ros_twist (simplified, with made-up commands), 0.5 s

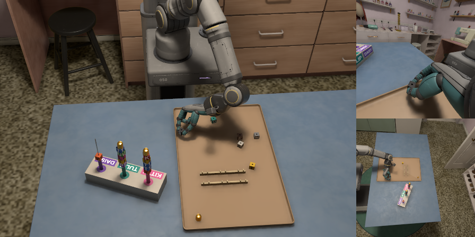R 467 3 876, 37 -44 -82, -77 -64 0, 4, tips 13 27 104, 13 52 105, 6 36 56. Base. Camera 1371 -81 1852, -70 5 -71, 8 100 0

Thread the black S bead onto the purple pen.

twist: {linear: {x: 0.092, y: -0.165, z: 0.127}, angular: {x: 0.01, y: 0.00, z: 0.36}}
gripper: {position: 0.000}
thumb: {thumb_x: 0.000, thumb_y: 0.000, thumb_z: 0.000}
index: {index_x: 0.000, index_y: 0.000, index_z: 0.000}
middle: {middle_x: 0.000, middle_y: 0.001, middle_z: -0.003}
cmd_vel: {linear: {x: 0.000, y: 0.000}, angular: {z: 0.000}}
